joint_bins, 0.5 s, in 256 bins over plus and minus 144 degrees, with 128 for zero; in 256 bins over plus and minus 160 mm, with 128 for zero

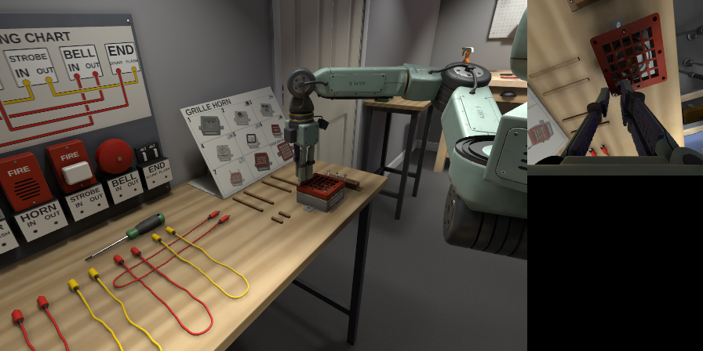R joints 63 110 -80 109 -67 93 146, 670 -35 93, -2 0 -100, -99 13 2, 17. Torso joints 615. Base. Camera 131 483 449, 73 -52 -44, -60 -80 -6

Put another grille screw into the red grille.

137 120 133 128 122 135 65 36 127 128 128 128
